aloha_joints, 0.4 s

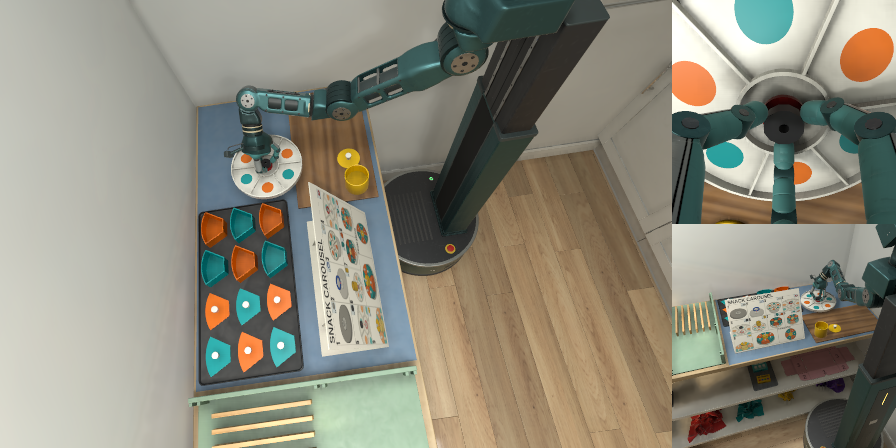R joints 9 53 50 40 -98 100, 644 -17 56, 0 0 -100, -20 -98 0, 32, tips 0 -24 152, 21 12 152, -21 12 152. Torso joints 669. Base. Camera 434 668 1117, 1 -37 -93, -99 14 -6
[0.155, 0.921, 0.866, 0.701, -1.705, 1.750, 0.21, 0.000, -0.024, 0.152, 0.021, 0.012, 0.152, -0.021, 0.012, 0.152, 0.669, 0.000, 0.000, 0.000]

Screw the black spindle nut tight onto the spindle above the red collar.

[0.150, 1.079, 0.523, 0.681, -1.781, 1.371, 0.08, 0.000, -0.008, 0.145, 0.002, 0.001, 0.142, 0.000, 0.000, 0.141, 0.669, 0.000, 0.000, 0.000]
